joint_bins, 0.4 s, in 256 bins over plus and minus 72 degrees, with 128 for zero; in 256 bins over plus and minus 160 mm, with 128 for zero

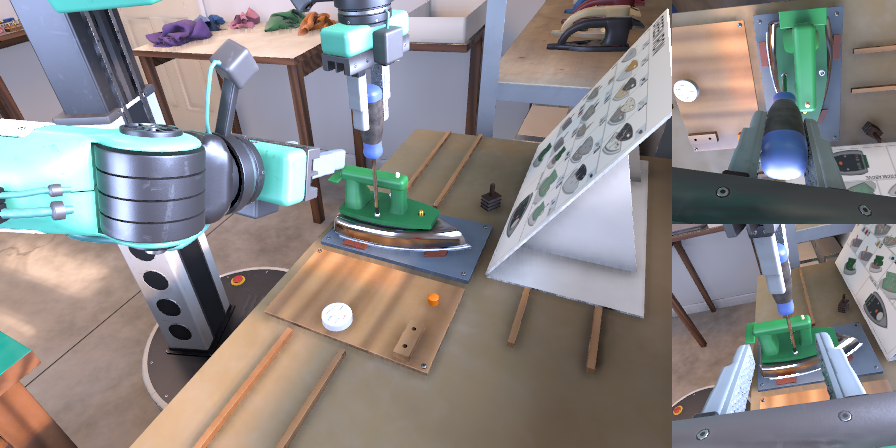R joints -35 62 14 111 133 -56 88, 403 -367 1032, 32 88 -35, 94 -34 -1, 52. L joints 83 -14 -103 78 -94 78 -123, 454 -229 1019, 0 0 -100, 58 81 0, 29. Torso joints 801. Base. Camera 528 -794 1254, -20 79 -58, 98 17 -11

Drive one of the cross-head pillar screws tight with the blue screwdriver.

128 128 128 128 128 128 128 120 129 128 129 129 128 129 137 42 128 128 128 128
